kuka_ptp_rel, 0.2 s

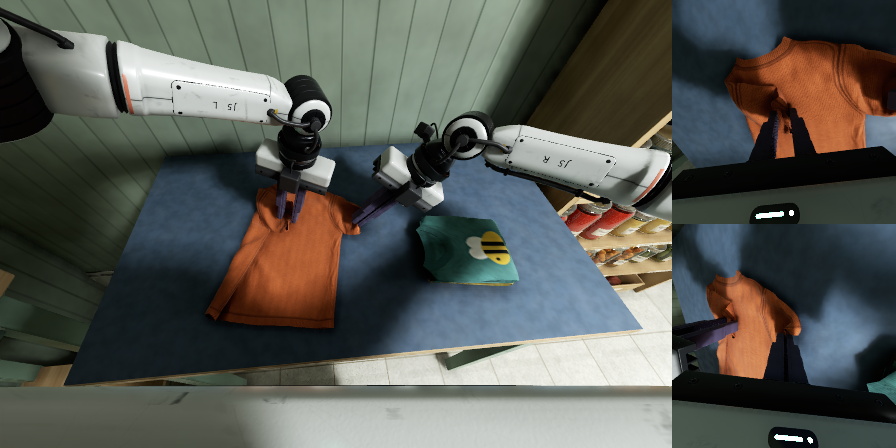R joints 74 41 -86 97 -83 56 59, 480 -51 31, 4 55 -83, -17 -82 -55, 2. L joints 99 12 -115 83 -84 81 55, 492 104 30, 2 24 -97, -21 -95 -24, 20. Torso joints 321. Base. Head 0 54. Camera 143 0 480, 58 0 -81, 0 -100 0

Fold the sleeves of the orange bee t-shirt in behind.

R: GRIP(0.1)
L: PTP_REL {A1 -0.23, A2 -0.36, A3 0.65, A4 -0.15, A5 0.24, A6 -0.52, A7 0.29}
